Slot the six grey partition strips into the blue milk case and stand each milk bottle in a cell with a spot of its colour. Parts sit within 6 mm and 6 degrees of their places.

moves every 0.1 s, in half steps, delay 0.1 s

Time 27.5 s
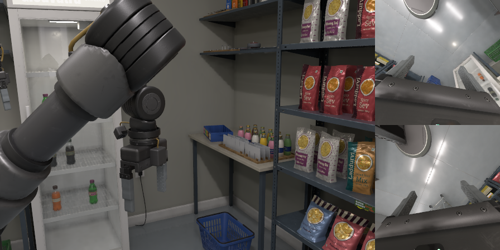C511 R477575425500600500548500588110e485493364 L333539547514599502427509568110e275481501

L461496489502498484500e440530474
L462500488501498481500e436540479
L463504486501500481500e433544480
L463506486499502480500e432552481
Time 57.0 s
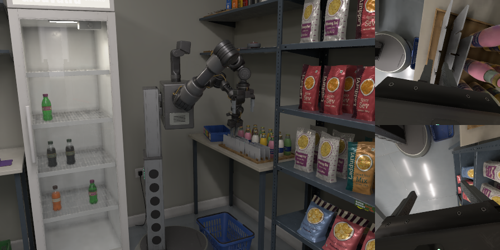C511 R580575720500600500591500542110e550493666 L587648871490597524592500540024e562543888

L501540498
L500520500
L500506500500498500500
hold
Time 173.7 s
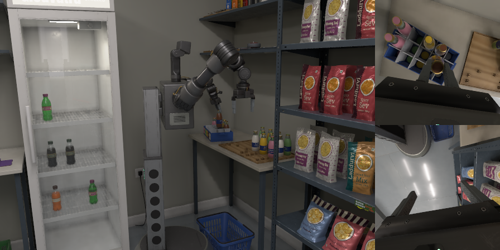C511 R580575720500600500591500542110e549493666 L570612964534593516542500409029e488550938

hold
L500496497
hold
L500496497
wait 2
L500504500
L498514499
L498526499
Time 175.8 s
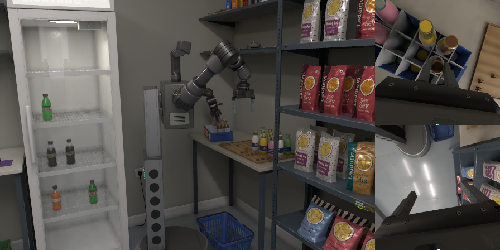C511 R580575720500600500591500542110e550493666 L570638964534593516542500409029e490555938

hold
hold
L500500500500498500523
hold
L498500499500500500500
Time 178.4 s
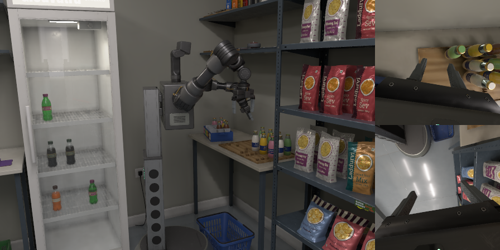C511 R580575720500600500591500542110e549493666 L636624910547588504509500400052e545550912

L578514435501512496500
L554514455501508496500
L529510476
L510504493
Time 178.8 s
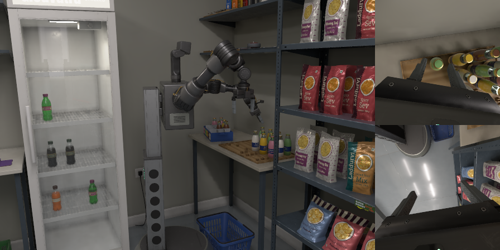C511 R580575720500600500591500542110e549493666 L650627898550587501502500400052e555554901

L502500501500502500500
hold
hold
L500508500
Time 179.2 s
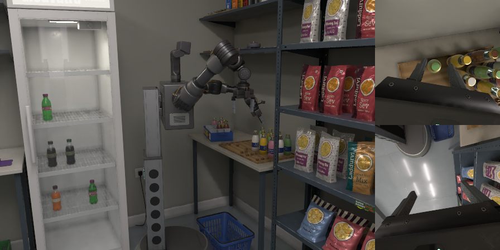C511 R580575720500600500591500542110e549493666 L650627897550587500501500400052e555554900

L500520500
L500540500
L500552500
L499548502
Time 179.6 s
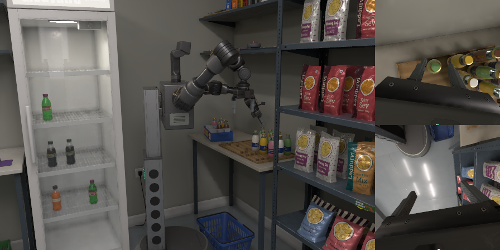C511 R580575720500600500591500542110e549493666 L651632897550587500501500400052e556558899

L500534500
hold
L498506499
hold
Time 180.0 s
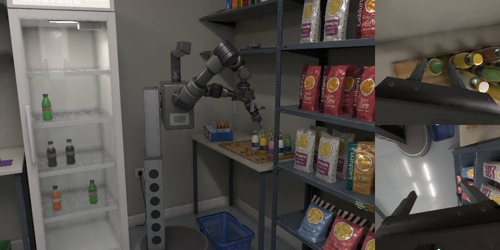C511 R580575720500600500591500542110e549493666 L651638897550587500501500400052e556560899

hold
hold
hold
L500500500500500500467
hold
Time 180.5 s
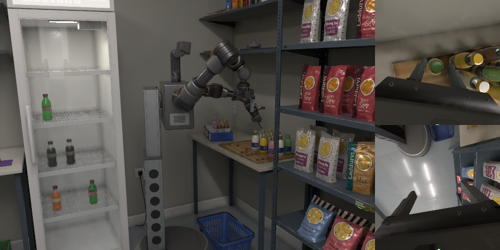C511 R580575720500600500591500542110e549493666 L650638897550587500501500400052e556561899

hold
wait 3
L500498500
L500494500
L500486500
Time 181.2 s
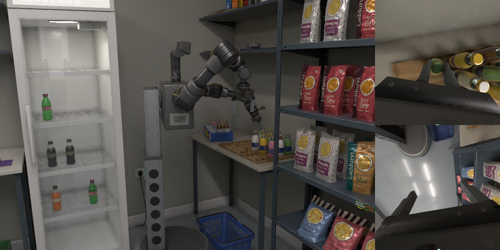C511 R580575720500600500591500542110e549493666 L651638897550587500501500400029e556561899

L500470500
L497450500e496464509
L487428515501496498500
L474414533501492498500
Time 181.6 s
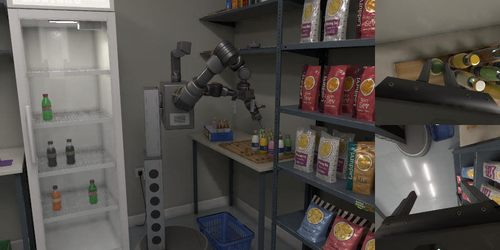C511 R580575720500600500591500542110e549493666 L650632898550587500501500400029e555555901

L454416565498484499500
L436426594498478499500
L422434617500474500500
L418440619500474500500
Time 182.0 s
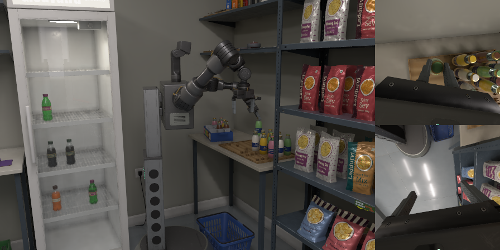C511 R580575720500600500591500542110e549493666 L641617912550587506512500401029e544546913

L418442619500472500500
L417444618500472500500
L417448618501472498500
L416454622501472498500
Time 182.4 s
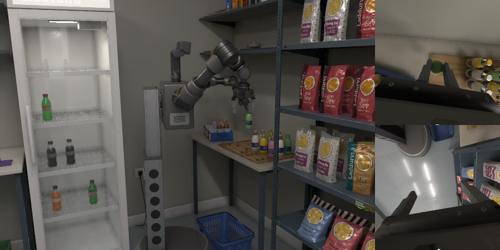C511 R580575720500600500591500542110e549493666 L625607935547587515530500405029e529542923

L414458625500472500500e432480533
L412460624500472500500
L415458621500472500500
L415458621500472500500
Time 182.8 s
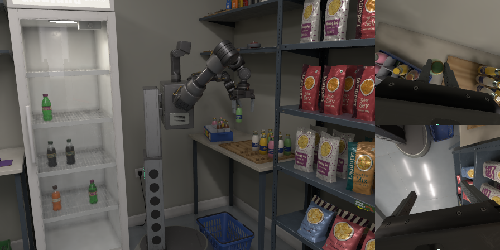C511 R580575720500600500591500542110e549493666 L608599959544587524548500412029e517539929

L415462621500470500500
L413472622501470498500
L416502619501472498500
L423534609500474500500
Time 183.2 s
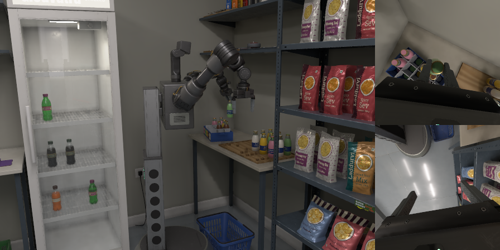C511 R580575720500600500591500542110e550493666 L591593983539587531564499423029e512538931

L443570580502482501500
L467588547502488501500
L488580516
L497554500
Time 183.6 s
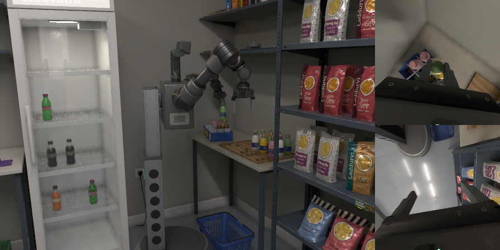C511 R580575720500600500591500542110e549493666 L581607998535587536573500431029e511546933

L501524496
hold
hold
hold
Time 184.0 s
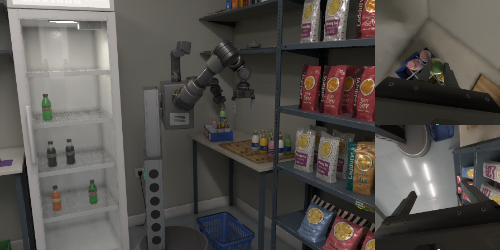C511 R580575720500600500591500542110e549493666 L581612998535587536573500431029e511547933

hold
L498506499
L498516499
L498526499
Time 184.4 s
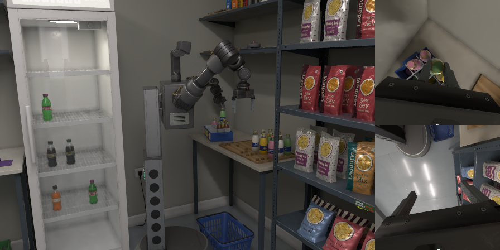C511 R580575720500600500591500542110e549493666 L581614998534587536573500431029e511548933

L500532497
L500540497
L500546497
L500556497
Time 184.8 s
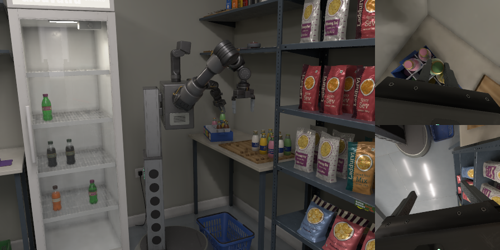C511 R580575720500600500591500542110e549493666 L581622998535587536573500431029e511552933

L500564497
L498564499
L498554499
L498536499
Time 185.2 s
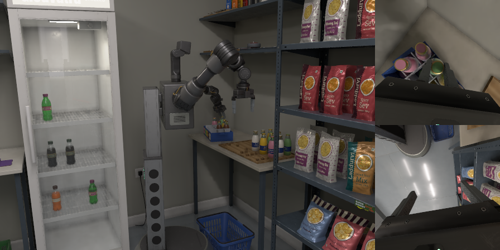C511 R580575720500600500591500542110e549493666 L581635998534587536572500431029e512559933

L498520499
L498506499
L500500497
hold
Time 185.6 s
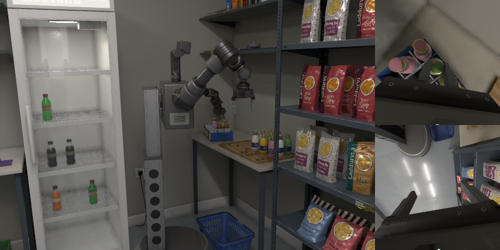C511 R580575720500600500591500542110e549493666 L581638998535587536573500431029e513561932

hold
hold
L500500500500500500523
hold
hold
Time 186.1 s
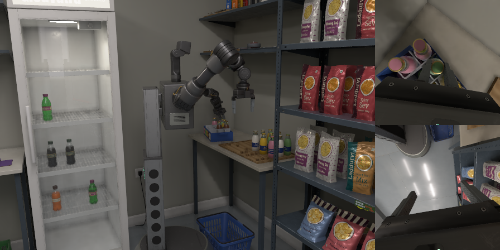C511 R580575720500600500591500542110e550493666 L581638998534587536573500431040e513561932

hold
hold
hold
L498490499
L498472499
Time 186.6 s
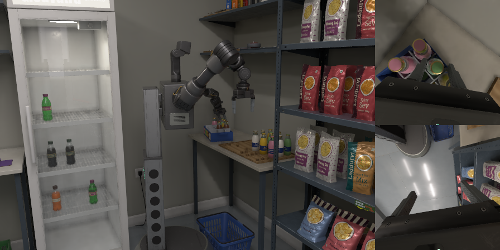C511 R580575720500600500591500542110e549493666 L581638998534587536573500431052e513560932

L508446489500504500500
Re501500498 L523420467499508502500e489450505
L543416435499514502500
L562432402498522503500
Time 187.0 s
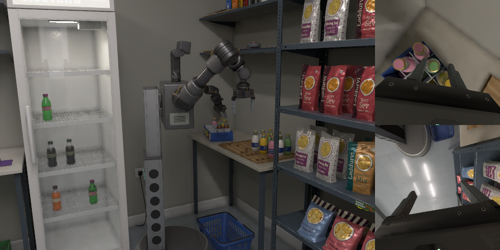C511 R580575720500600500591500542110e550493666 L584626994535587535570500429052e511552933

L574462378498526503500
L580484366498530503500
L577498361498530503500
L572502357497532505500
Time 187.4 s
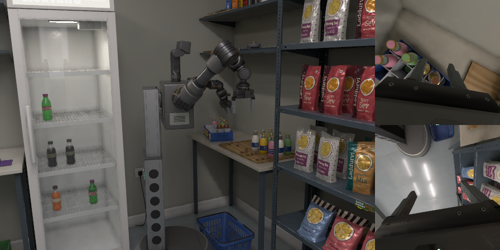C511 R580575720500600500591500542110e550493666 L598619970539588527556500417052e515549932

L567500356497532505500e544490480
L563500356497532505500e549488476
L558500352498530503500e547488475
L555502350498530503500e554490469
